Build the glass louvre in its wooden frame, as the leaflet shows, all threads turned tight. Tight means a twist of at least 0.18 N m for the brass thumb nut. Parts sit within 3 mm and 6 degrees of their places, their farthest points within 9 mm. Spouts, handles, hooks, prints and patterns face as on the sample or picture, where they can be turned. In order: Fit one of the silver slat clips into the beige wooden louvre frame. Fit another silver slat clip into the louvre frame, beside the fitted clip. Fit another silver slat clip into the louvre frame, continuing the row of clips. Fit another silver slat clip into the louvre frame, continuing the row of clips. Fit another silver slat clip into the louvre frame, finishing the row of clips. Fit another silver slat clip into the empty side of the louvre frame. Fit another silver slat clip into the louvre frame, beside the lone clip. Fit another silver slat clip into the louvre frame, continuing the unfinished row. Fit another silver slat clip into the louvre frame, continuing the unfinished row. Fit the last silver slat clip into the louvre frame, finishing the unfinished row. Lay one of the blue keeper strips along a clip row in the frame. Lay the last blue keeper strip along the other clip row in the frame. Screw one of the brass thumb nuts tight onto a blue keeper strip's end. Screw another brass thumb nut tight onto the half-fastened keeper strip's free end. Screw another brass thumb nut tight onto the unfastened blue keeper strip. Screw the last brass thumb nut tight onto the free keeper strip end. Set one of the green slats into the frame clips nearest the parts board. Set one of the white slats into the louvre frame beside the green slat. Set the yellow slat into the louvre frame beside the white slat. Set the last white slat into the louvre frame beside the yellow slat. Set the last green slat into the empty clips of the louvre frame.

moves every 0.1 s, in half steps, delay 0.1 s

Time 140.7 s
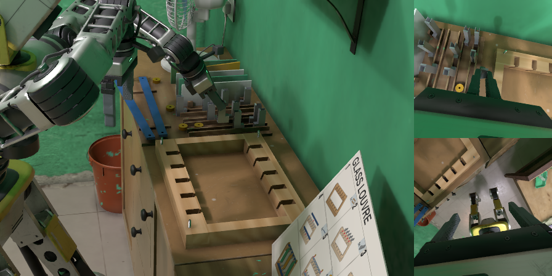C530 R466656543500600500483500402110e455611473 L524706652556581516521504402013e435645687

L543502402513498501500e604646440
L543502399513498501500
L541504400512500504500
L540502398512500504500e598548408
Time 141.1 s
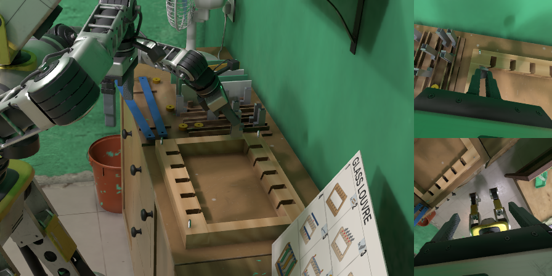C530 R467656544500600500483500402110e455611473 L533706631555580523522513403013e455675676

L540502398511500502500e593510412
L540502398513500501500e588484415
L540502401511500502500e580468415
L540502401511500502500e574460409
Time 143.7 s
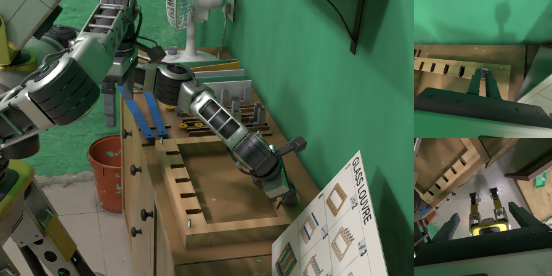C530 R467656544500600500483500402110e455611473 L562712562549574546521541411013e492662593

L499512506
L499512506
L498510504
L498510504
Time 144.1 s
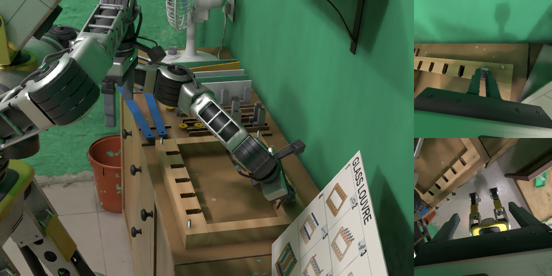C530 R467656544500600500483500402110e455611473 L562714563549574546521541411013e492664594

L498510504
L499510506
L499510506
L499510506
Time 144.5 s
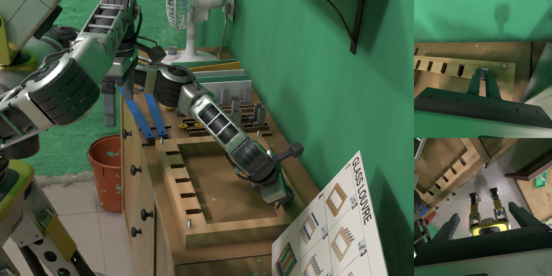C530 R467656544500600500483500402110e455611473 L562716564549574546521541411013e492665596

L501510504
L501510504
L498508504
L498506504
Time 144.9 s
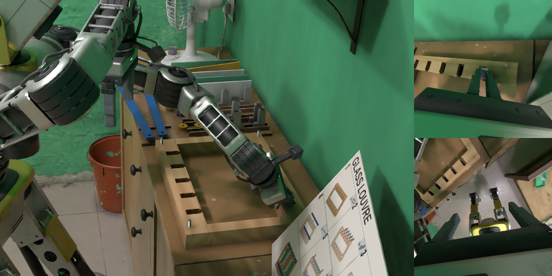C530 R467656544500600500483500402110e455611473 L562718565550574546521541411013e492666596

hold
L499506503499500503500
hold
L500500500500500500500
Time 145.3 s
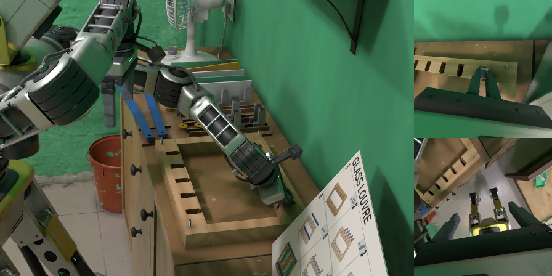C530 R466656543500600500483500402110e455611473 L562718565550574545521541411013e492666597

hold
hold
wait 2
L500500500500500500510
hold
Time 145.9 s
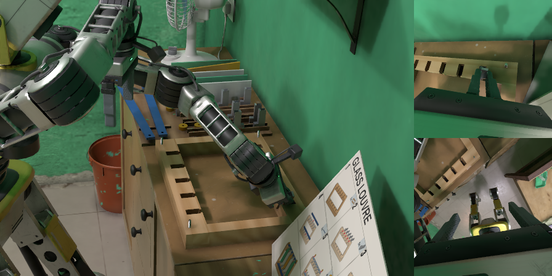C530 R467656544500600500483500402110e455611473 L561718565550574545521541411013e492666597

hold
hold
L501494497
L502484492501500502500
L502460489499500503500
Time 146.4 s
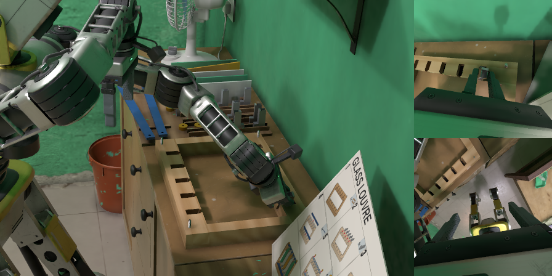C530 R467656544500600500483500402110e455611473 L562718565550574546521541411023e492666597

L501430490497500502500
L495430518494498502500
L483458562489498502500
L477488595486498504509
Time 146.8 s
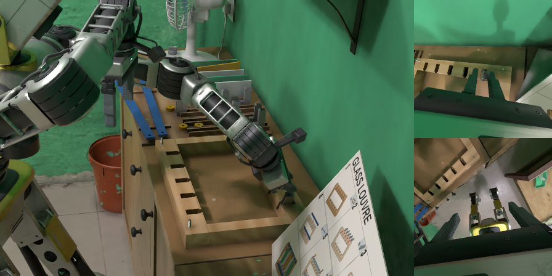C530 R467656543500600500483500402110e455611473 L561706564549575544521539410023e494660599

L473502607486498504500
L472508605487496506500
L472510605487496506500
L472510605487498506500
